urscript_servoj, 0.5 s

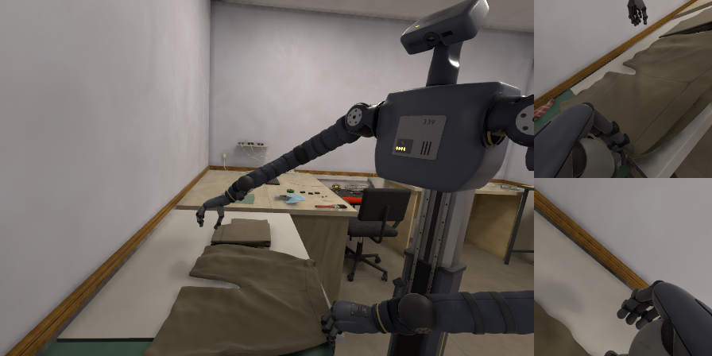R joints 9 62 -30 83 19 -32 59, 538 -531 133, 19 -8 -98, 91 -36 21, 42, tips 15 18 124, 21 75 125, 4 76 125, -13 76 122, -28 78 109. L joints 2 30 -50 93 54 -20 -24, 365 17 25, 5 -36 -93, -64 70 -31, 0, tips 11 -51 120, 21 -55 126, 4 -59 128, -13 -47 122, -28 -49 109. Torso joints 877. Base. Camera 816 399 532, -49 -85 -20, -87 49 6
servoj([0.1633, 1.0868, -0.5292, 1.4472, 0.3354, -0.5567, 1.0369]) # right
rq_move(143) # right
set_thumb([0.015, 0.018, 0.124]) # right
set_index([0.021, 0.075, 0.125]) # right
set_middle([0.004, 0.076, 0.125]) # right
set_ring([-0.013, 0.076, 0.122]) # right
set_little([-0.028, 0.078, 0.109]) # right
servoj([0.0427, 0.5171, -0.8721, 1.6230, 0.9421, -0.3454, -0.4267]) # left
rq_move(255) # left
set_thumb([0.011, -0.051, 0.120]) # left
set_index([0.021, -0.055, 0.126]) # left
set_middle([0.004, -0.059, 0.128]) # left
set_ring([-0.013, -0.047, 0.122]) # left
set_little([-0.028, -0.049, 0.109]) # left
set_torso([0.877])
set_base([0.000, 0.000, 0.0000])

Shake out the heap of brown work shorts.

servoj([-0.0199, 1.1872, -0.4435, 1.4868, 0.2651, -0.5138, 1.2249]) # right
rq_move(144) # right
set_index([0.021, 0.076, 0.125]) # right
servoj([0.1213, 0.4770, -0.9496, 1.5766, 0.9964, -0.3694, -0.4803]) # left
set_thumb([0.020, -0.073, 0.107]) # left
set_index([0.020, -0.033, 0.116]) # left
set_middle([0.005, -0.043, 0.120]) # left
set_base([0.000, 0.000, 0.0692])
